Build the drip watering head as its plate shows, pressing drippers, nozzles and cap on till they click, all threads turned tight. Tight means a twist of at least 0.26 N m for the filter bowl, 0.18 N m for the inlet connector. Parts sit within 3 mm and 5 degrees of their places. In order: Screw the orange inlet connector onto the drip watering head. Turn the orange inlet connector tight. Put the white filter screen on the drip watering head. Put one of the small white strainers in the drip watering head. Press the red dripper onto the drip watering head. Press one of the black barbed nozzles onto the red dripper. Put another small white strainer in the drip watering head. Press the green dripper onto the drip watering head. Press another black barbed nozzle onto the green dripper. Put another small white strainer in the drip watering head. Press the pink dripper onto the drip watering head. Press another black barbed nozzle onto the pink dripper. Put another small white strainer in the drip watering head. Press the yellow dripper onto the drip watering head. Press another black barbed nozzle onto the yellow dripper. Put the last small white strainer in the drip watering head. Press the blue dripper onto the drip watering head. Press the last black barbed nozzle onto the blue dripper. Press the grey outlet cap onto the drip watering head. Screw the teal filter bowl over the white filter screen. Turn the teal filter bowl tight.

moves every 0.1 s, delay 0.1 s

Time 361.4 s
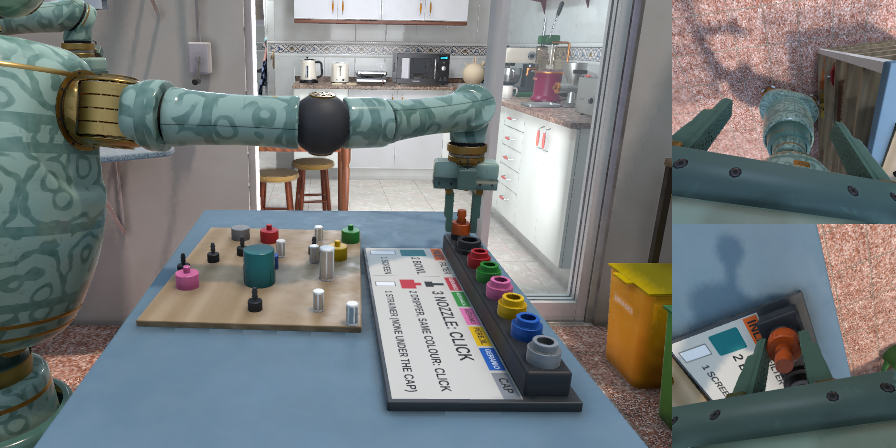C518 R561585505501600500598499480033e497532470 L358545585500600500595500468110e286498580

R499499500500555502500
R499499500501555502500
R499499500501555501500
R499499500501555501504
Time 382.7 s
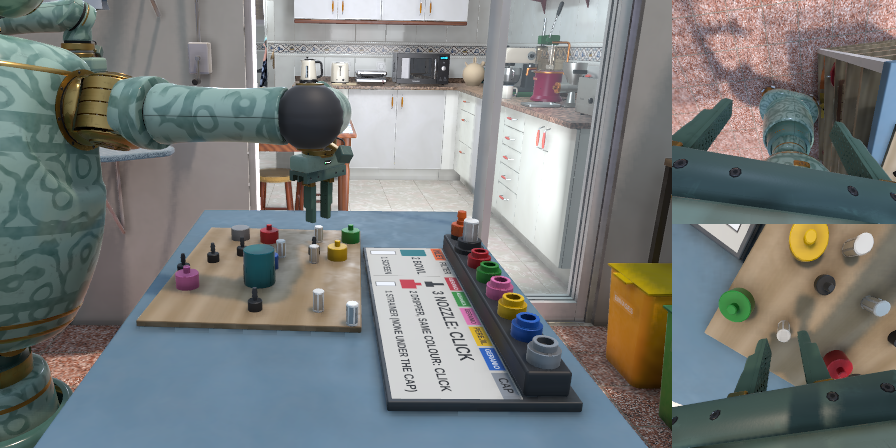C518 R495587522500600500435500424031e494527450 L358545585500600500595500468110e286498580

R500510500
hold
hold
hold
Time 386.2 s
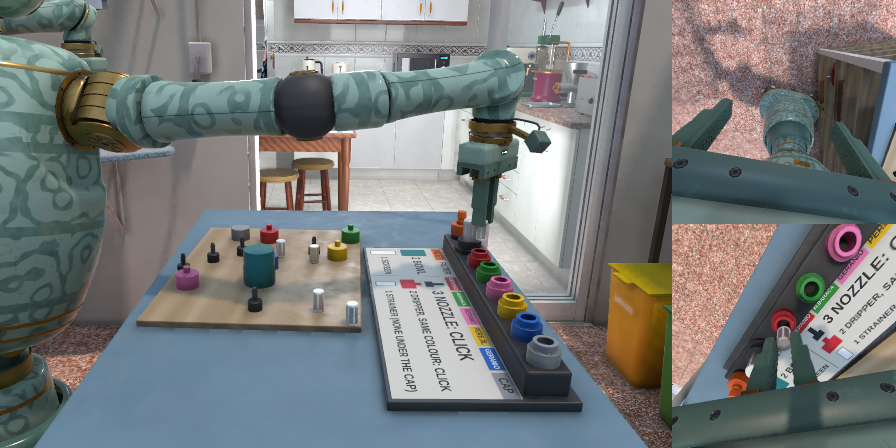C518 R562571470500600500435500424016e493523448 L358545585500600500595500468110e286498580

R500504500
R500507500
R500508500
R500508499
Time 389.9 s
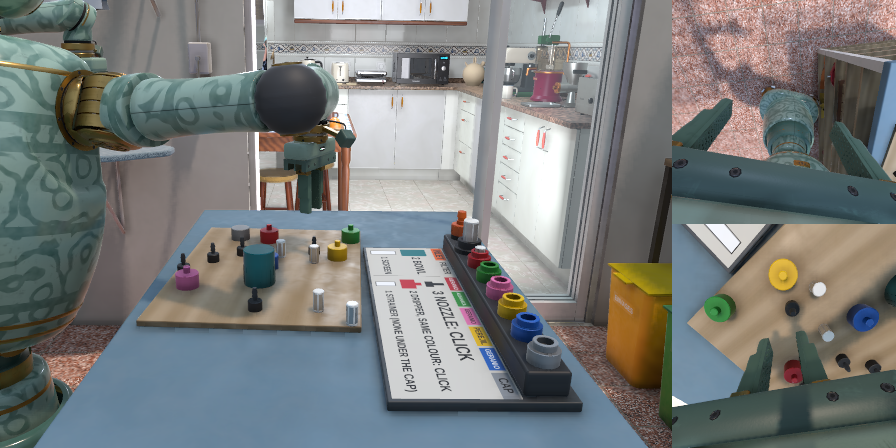C518 R489578511501600500455500411028e489520438 L358545585500600500595500468110e286498580

R458508525501495501500
R466510520501495501500
R476512514
R486512508500498500500
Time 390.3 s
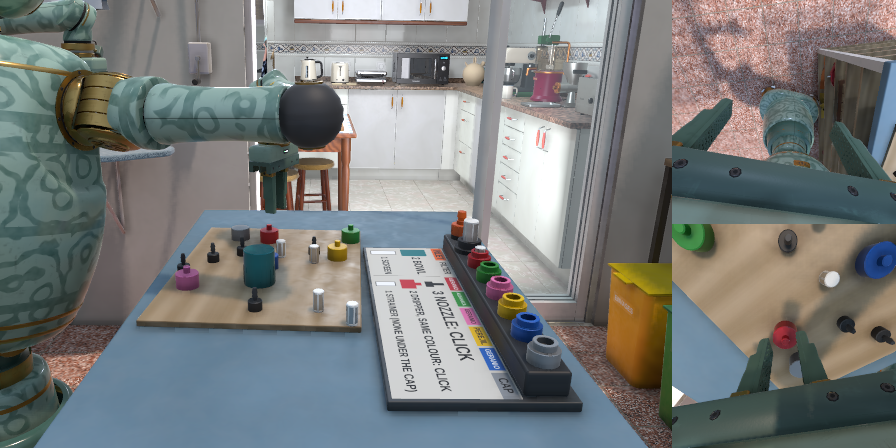C518 R473582521500600500461500408028e494526451 L358545585500600500595500468110e286498580

R494508504
hold
hold
hold
hold
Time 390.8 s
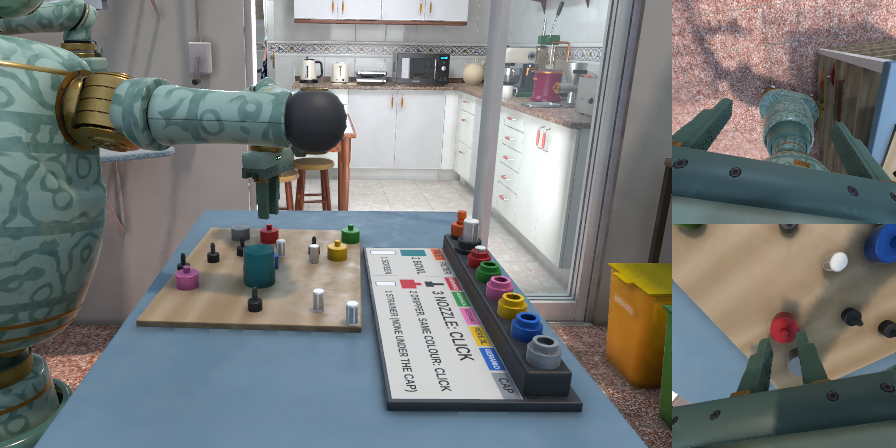C518 R470585523500600500462500407028e495529455 L358545585500600500595500468110e286498580

R500508499
R500516499500500500492
R500516499
R500511500
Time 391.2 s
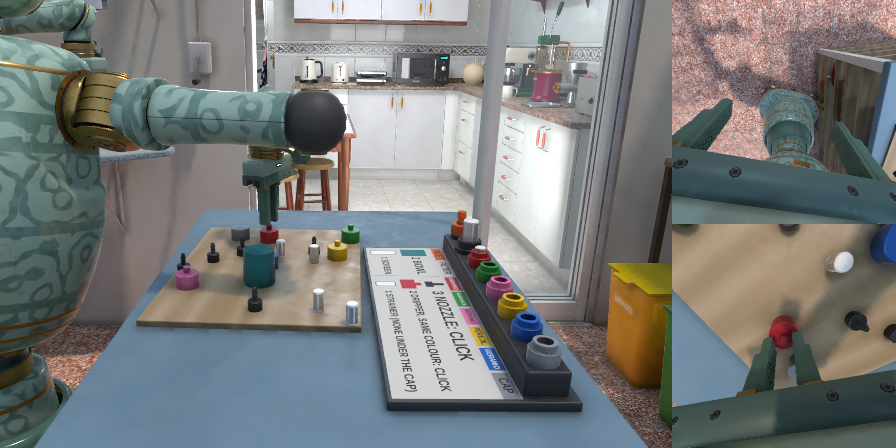C518 R470589522500600500462500407020e495529455 L358545585500600500595500468110e286498580

R499505500
hold
hold
R500499500500500500480
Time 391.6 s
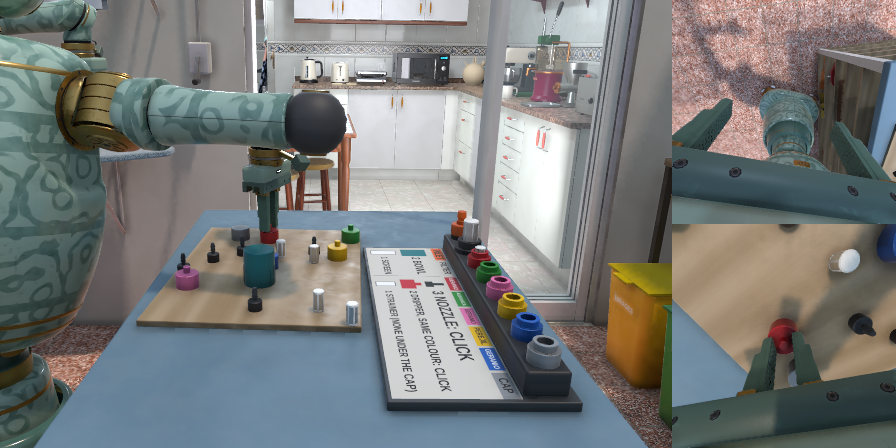C518 R470591522500600500462500407020e495529455 L358545585500600500595500468110e286498580

hold
hold
R500500499
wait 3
R501490499500504500500
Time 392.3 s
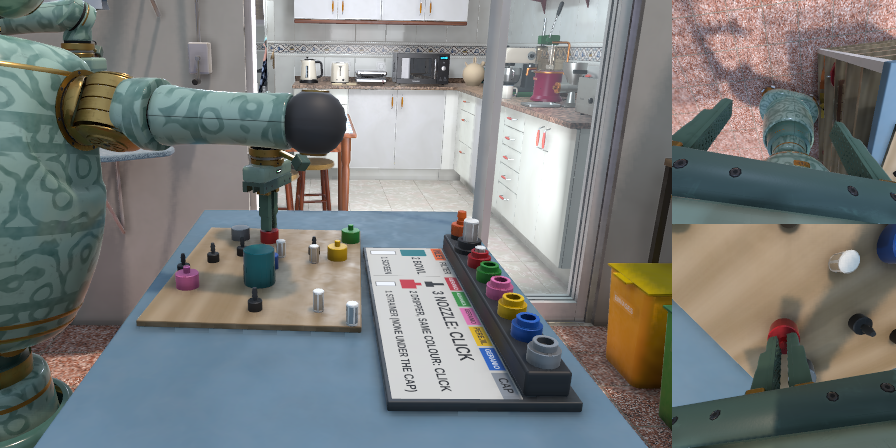C518 R470591522500600500462500407009e495529455 L358545585500600500595500468110e286498580

R503480497500508500500
R511473493500514500500
R521471487500518500500
R532474481500519501500e490487472
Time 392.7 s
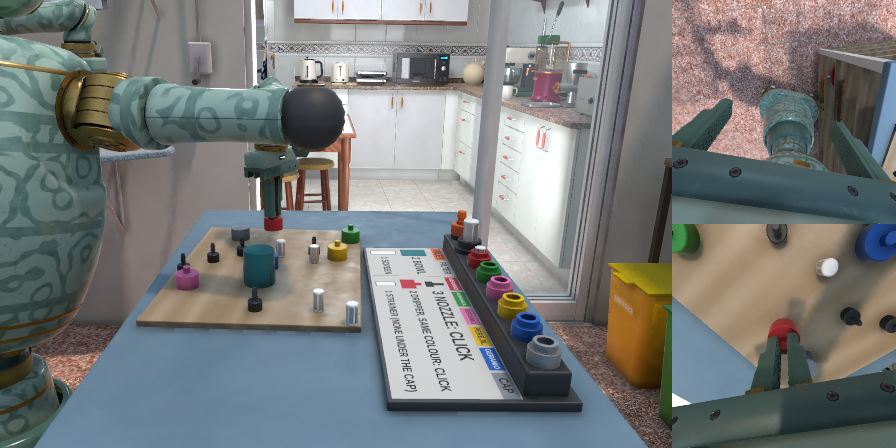C518 R474583521500600500449500414009e495527452 L358545585500600500595500468110e286498580

R539479476500519500500e487488469
R543485474500520500500e486489470
R544489474500520500500e487490475
R545491474500519500500e489492481
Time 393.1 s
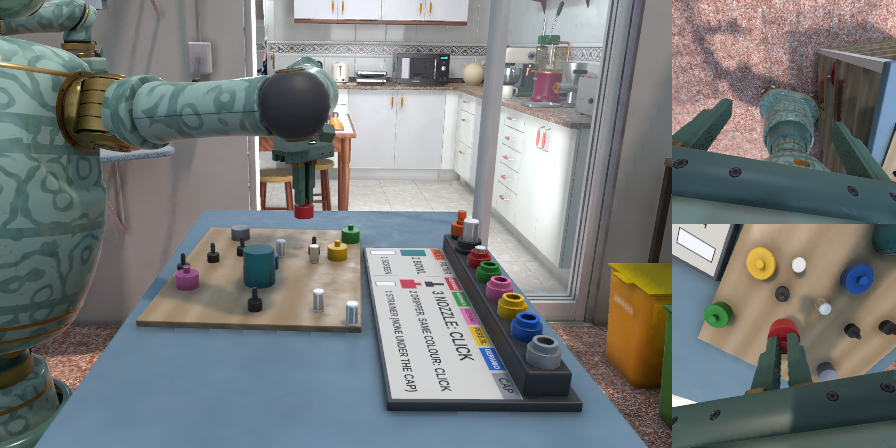C518 R490574511499600500426500433009e490522440 L358545585500600500595500468110e286498580

R545493473499519499500
R545493473499520499500
R545493474500519499500
R545493474500519499500
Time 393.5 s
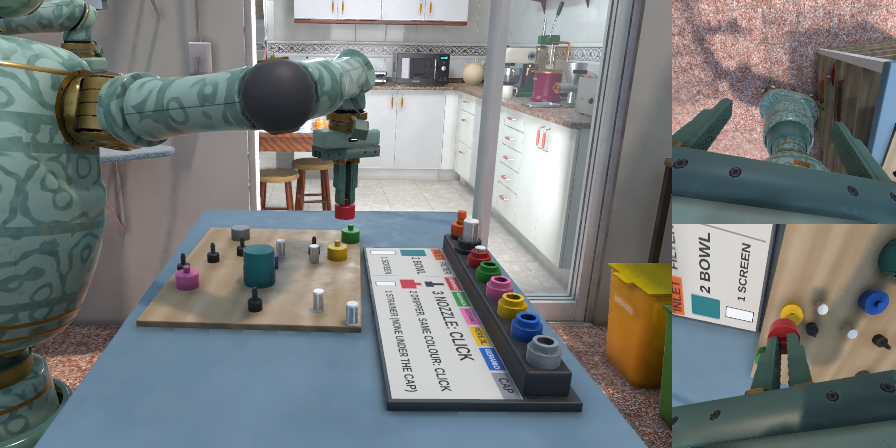C518 R510571500499600500410499457009e485518432 L358545585500600500595500468110e286498580

R545493473500520499500
R545493473499520500500e502500503
R546493474499519500500e504503506
R546493475500519499500
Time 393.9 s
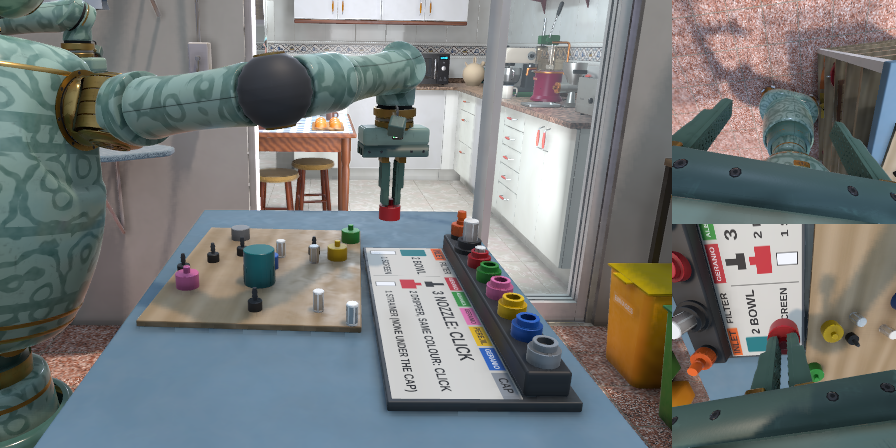C518 R529568488499600500401499484009e484517431 L358545585500600500595500468110e286498580

R546494474500520499500
R546495474499520499500
R545497475499519499500
R540501478499519499500
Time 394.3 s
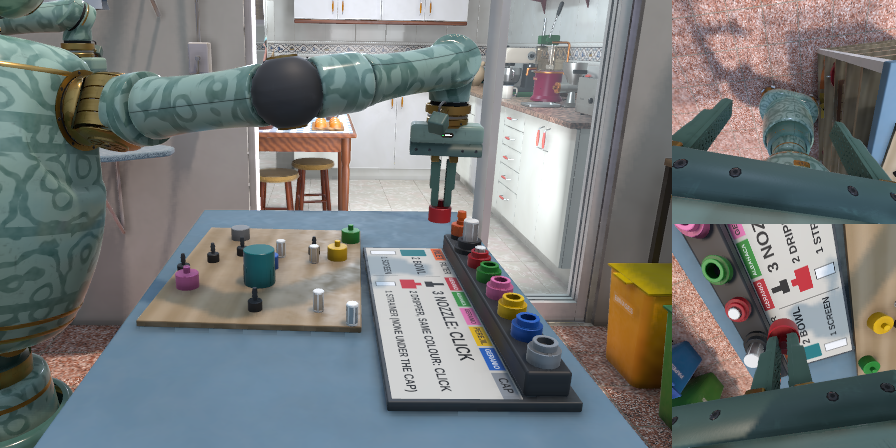C518 R549566477499600500401499513009e488518437 L358545585500600500595500468110e286498580

R533505481500519499500
R523509487500516500500
R513511493499511500500
R506508498499506500500
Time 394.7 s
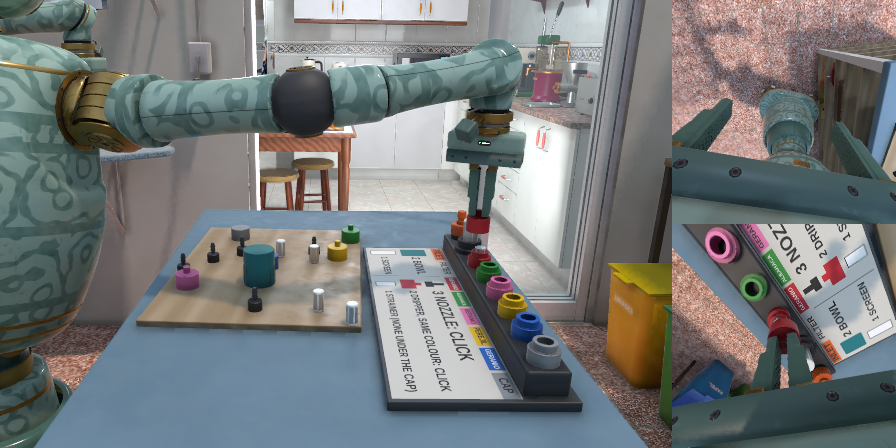C518 R561568470499600501407499537009e492521446 L358545585500600500595500468110e286498580

R502503500
hold
hold
R500506500
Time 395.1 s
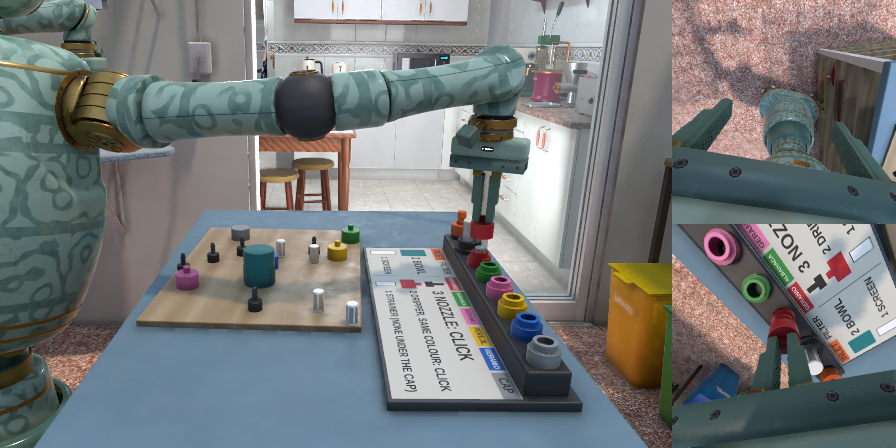C518 R562569470500600500409500541009e493523448 L358545585500600500595500468110e286498580

R500512500
R500513500
R500512500
R500511500
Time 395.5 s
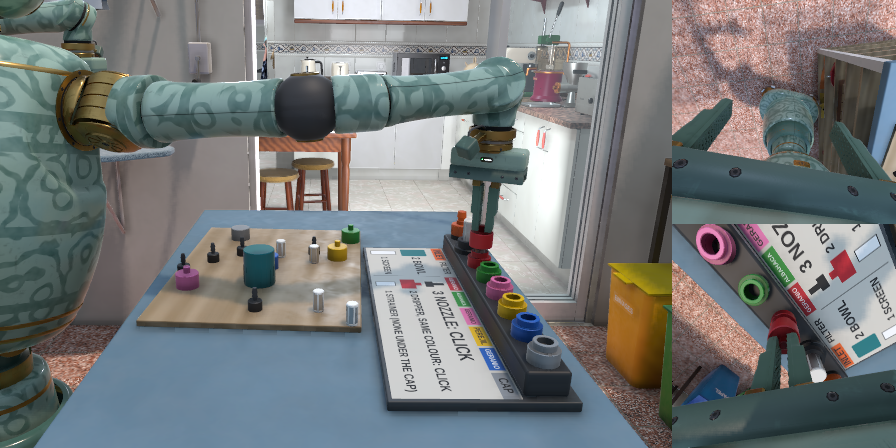C518 R562574470500600500409500541009e493523448 L358545585500600500595500468110e286498580

R500511500
R500513500
R500514500
R500517500
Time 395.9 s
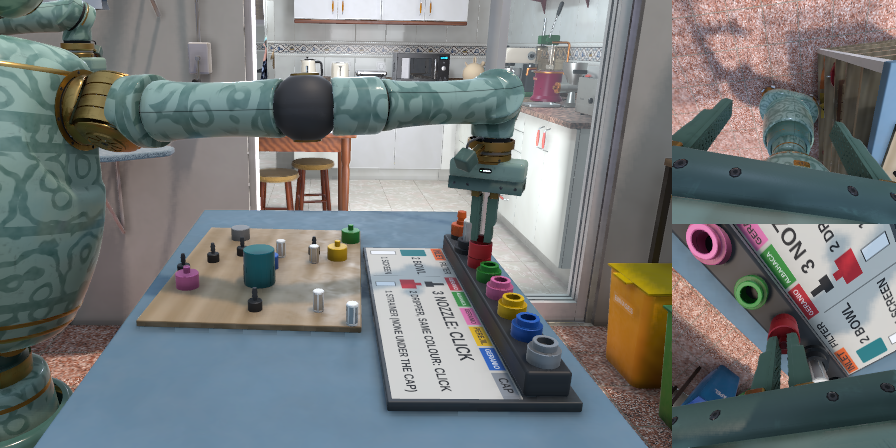C518 R562578470501600501409500541009e493524448 L358545585500600500595500468110e286498580

R500520500
R500520500
hold
R500515500
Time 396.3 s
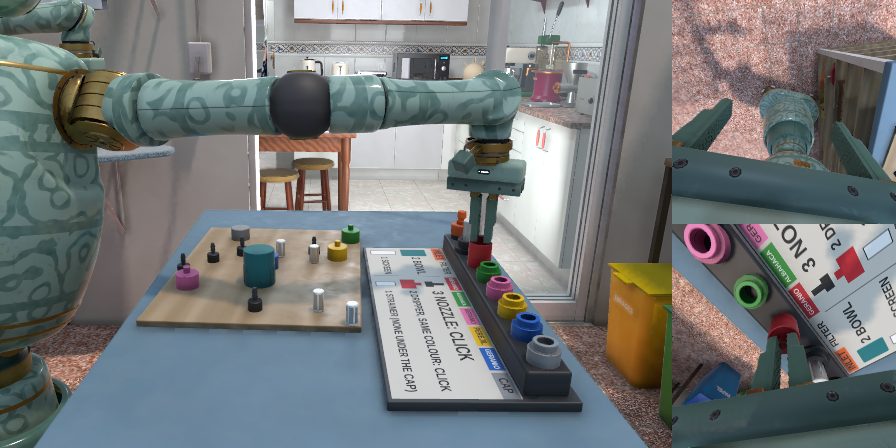C518 R562578470502600501409501541009e493523447 L357545585500600500595500468110e286498580

R500510500
hold
R500509499
hold
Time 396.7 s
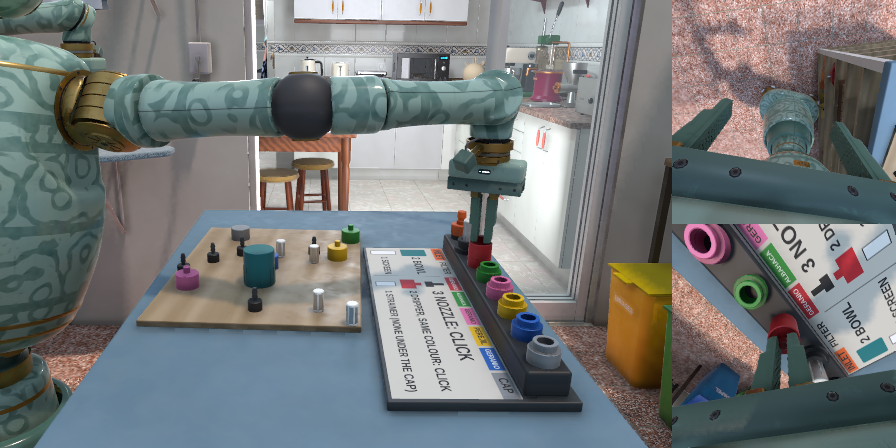C518 R562578470501600501409501541009e493523447 L358545585500600500595500468110e286498580

hold
R500504499
R501499499
hold
hold
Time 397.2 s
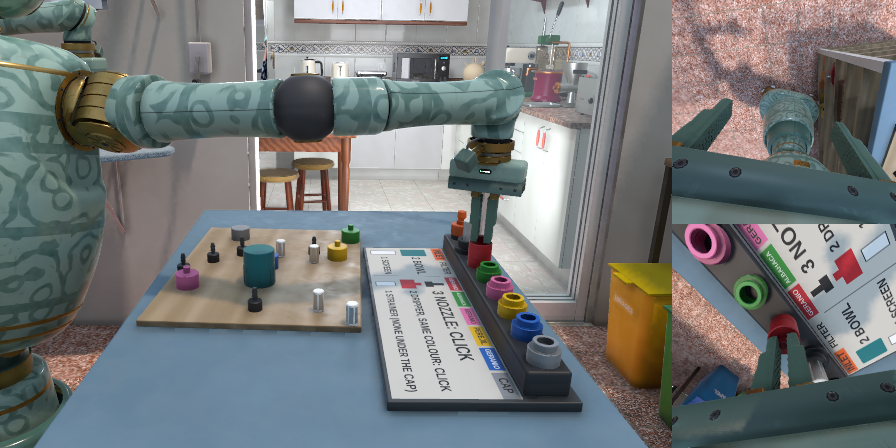C518 R562578470500600500408499540009e493524448 L358545585500600500595500468110e286498580

R501498499
hold
hold
R500500500
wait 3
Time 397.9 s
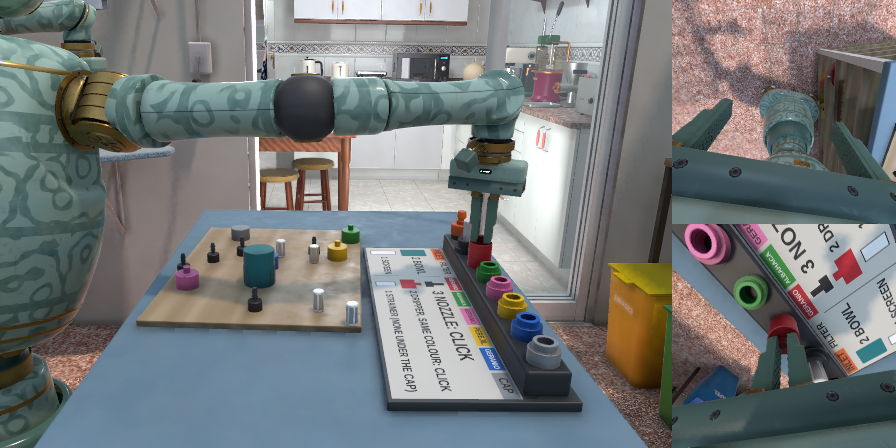C518 R562578470500600500409500540009e493524448 L358545585500600500595500468110e286498580

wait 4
R500500500500500500513
hold
hold
hold
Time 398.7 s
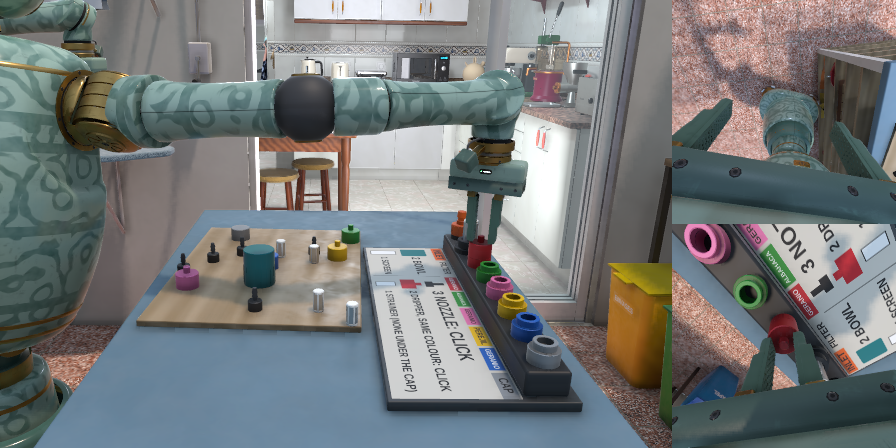C518 R562578470500600500408499540022e493524448 L358545585500600500595500468110e286498580

hold
R498493500500498500500
R496483502500494499500
R488479506500488499500
R474483513500484500504
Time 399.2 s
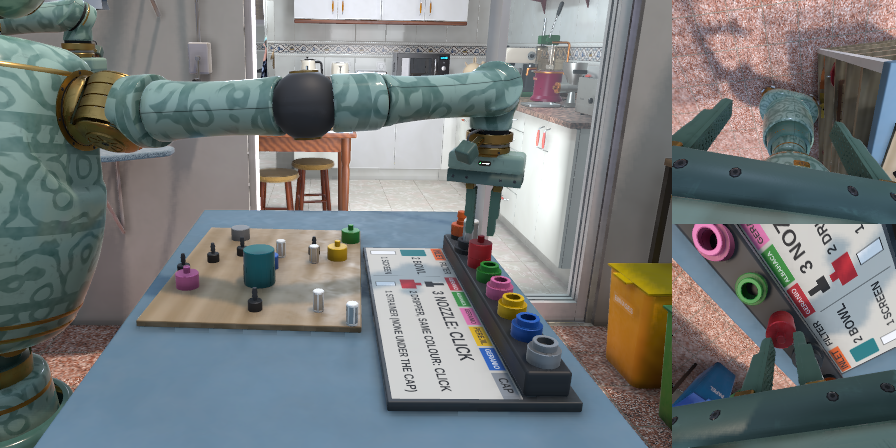C518 R561574471500600500406500535022e493522447 L358545585500600500595500468110e286498580

R462491519500482500500
R454497522500481500500
R451502523500481500500e487493477
R451506524500481501500
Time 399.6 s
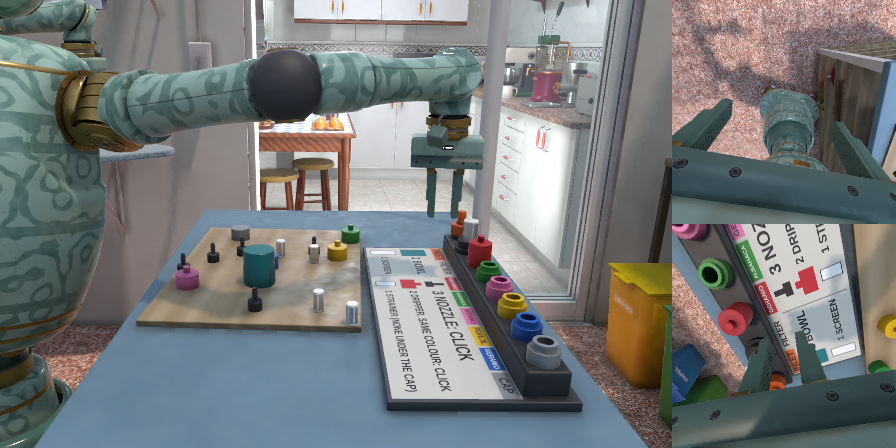C518 R545571479501600500400501509026e487516436 L358545585500600500595500468110e286498580

R451507525500481501500
R451507525500481501500
R451508524500481501500
R451508524500481501500e498503496
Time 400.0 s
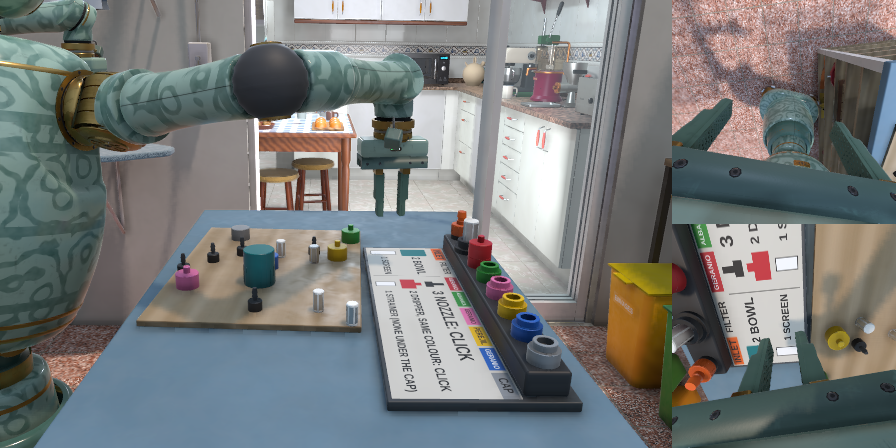C518 R524574489501600499402501481026e483514430 L358545585500600500595500468110e286498580

R452509525501481501500e501505500
R452510525501481501500e504506504
R456513522500481500500
R462514519500481500500
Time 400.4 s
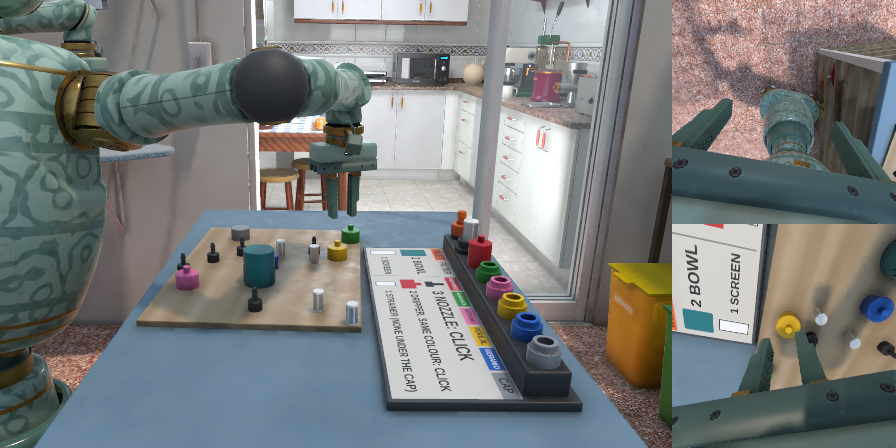C518 R504578499500600500411500455026e483516430 L358545585500600500595500468110e286498580

R473515514500483501500
R483515509500487501500
R491511504501492501500
hold
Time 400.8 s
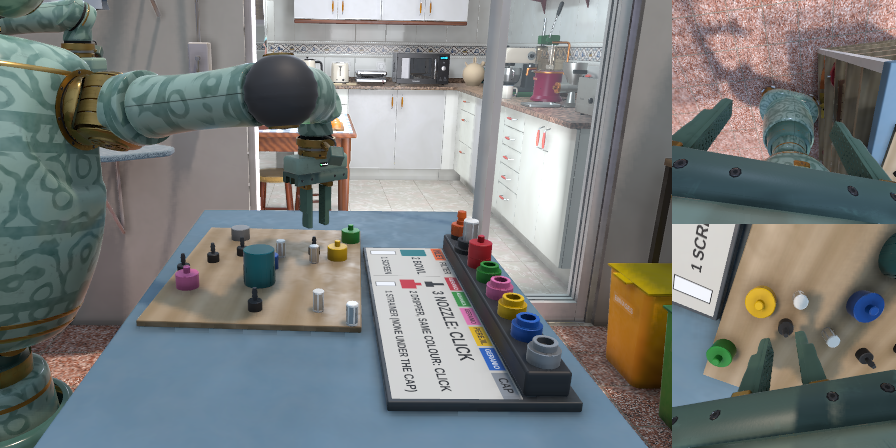C518 R494584504500600500423500436026e486517433 L358545585500600500595500468110e286498580

R499500500
R500500500
hold
R500504500
R500510500
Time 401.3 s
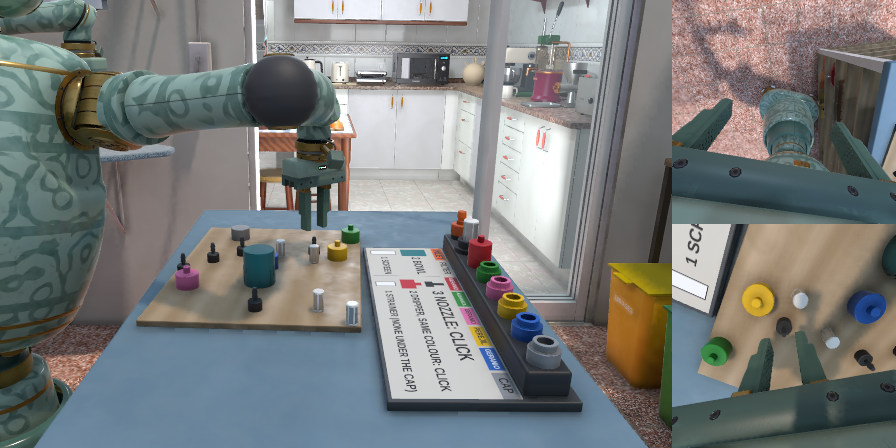C518 R493585505500600500424500435026e486517434 L358545585500600500595500468110e286498580

R500514499
R500515499500500500492
R499513499
R499509500
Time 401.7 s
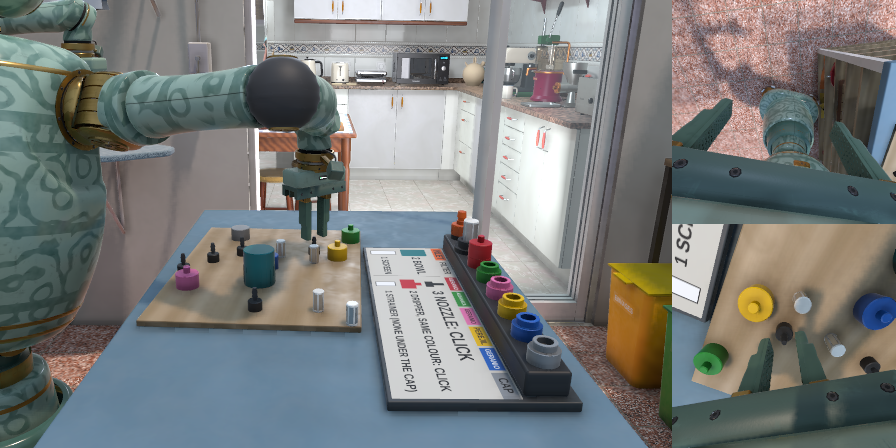C518 R493590505499600500424500435024e487518434 L358545585500600500595500468110e286498580

R500505500
hold
hold
R500500500500500499482
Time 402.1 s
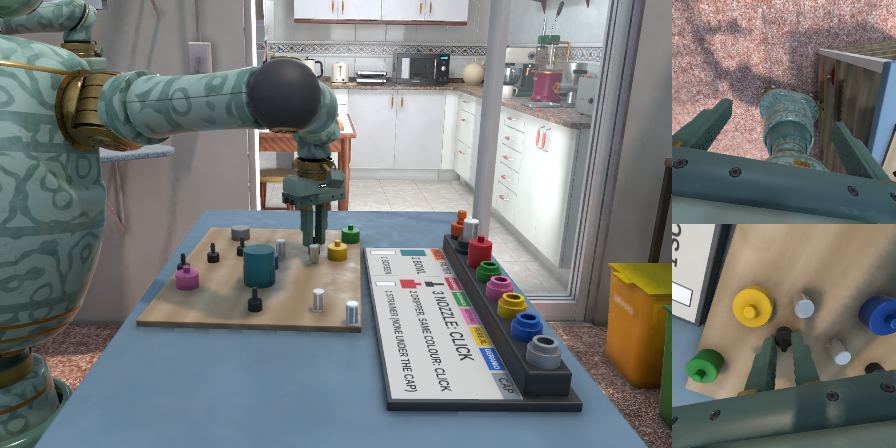C518 R493593505499600500424500435018e487519435 L358545585500600500595500468110e286498580

hold
hold
hold
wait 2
R500490499500504500500
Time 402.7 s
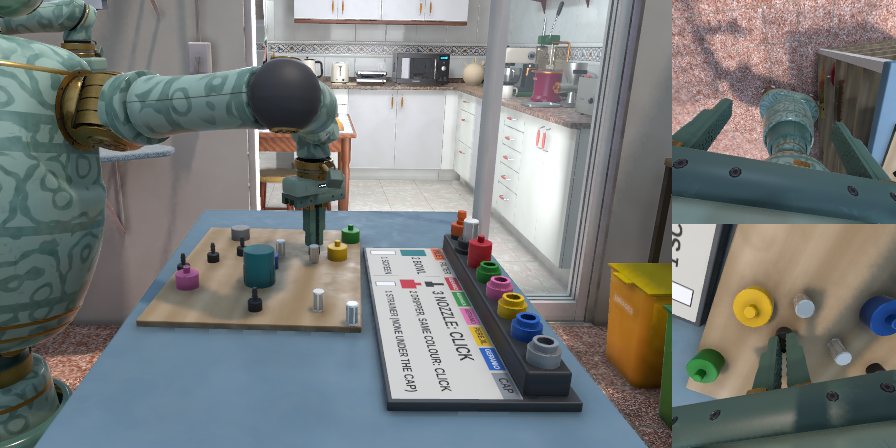C518 R493593505500600500424500435007e487519435 L358545585500600500595500468110e286498580

R502480498500508500500
R507471495500513501500
R515466492500516501500e494497491
R525467487500518500500e493497490
